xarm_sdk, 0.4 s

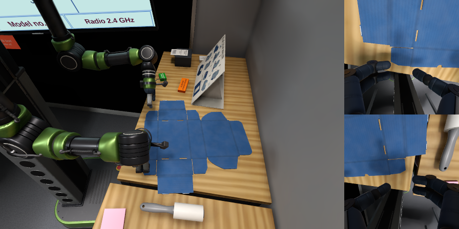R 438 -219 128, 0 10 -100, -2 -99 -10, 40, tips 0 -29 129, 12 28 131, -12 28 131. L 446 116 77, 0 -11 -99, -2 -99 11, 41, tips 0 29 130, 12 -28 131, -12 -28 131. Base. Camera 519 -580 750, 3 68 -73, 100 -4 0
right.set_servo_cartesian([437.7, -219.5, 128.1, -174.3, 0.3, -1.1])
right.set_gripper_position(270)
right.move_thumb(0.0, -29.2, 129.1)
right.move_index(11.5, 28.0, 130.6)
right.move_middle(-11.5, 28.0, 130.6)
left.set_servo_cartesian([445.7, 116.2, 77.2, 173.8, -0.1, -1.3])
left.set_gripper_position(273)
left.move_thumb(0.0, 29.2, 129.6)
left.move_index(11.5, -28.4, 130.6)
left.move_middle(-11.5, -28.4, 130.6)
base.move(0.0, 0.0, 0.0)

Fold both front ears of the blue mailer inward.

right.set_servo_cartesian([436.6, -221.3, 128.2, -174.1, 0.3, -1.1])
right.set_gripper_position(271)
right.move_thumb(0.0, -28.9, 129.3)
right.move_index(11.5, 27.5, 130.5)
right.move_middle(-11.5, 27.5, 130.5)
left.set_servo_cartesian([444.6, 114.5, 77.9, 174.0, -0.2, -1.3])
left.set_gripper_position(269)
left.move_thumb(0.0, 28.8, 129.7)
left.move_index(11.5, -27.9, 130.6)
left.move_middle(-11.5, -27.9, 130.6)
base.move(10.1, 17.5, 0.3)
